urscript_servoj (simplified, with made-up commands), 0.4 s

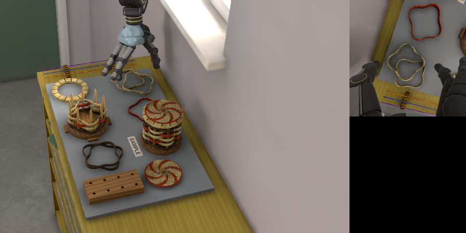R joints -16 89 25 48 -48 61 -144, 830 297 88, -2 -28 -96, -98 -20 8, 144, tips 0 -85 176, 30 125 157, 0 83 178, -30 124 157. Torso joints 857. Base. Camera 119 -1235 1315, 38 66 -65, 89 -45 7
servoj([-0.2710, 1.5486, 0.4422, 0.8364, -0.8318, 1.0696, -2.5122])
rq_move(13)
set_thumb([0.000, -0.085, 0.176])
set_index([0.030, 0.125, 0.157])
set_middle([0.000, 0.083, 0.178])
set_ring([-0.030, 0.124, 0.157])
set_torso([0.857])
set_base([0.000, 0.000, 0.0000])

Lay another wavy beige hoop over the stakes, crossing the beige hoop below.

servoj([-0.2734, 1.5585, 0.4378, 0.8331, -0.8352, 1.0558, -2.5071])
rq_move(14)
set_ring([-0.030, 0.125, 0.157])
set_base([0.000, 0.000, -0.0001])
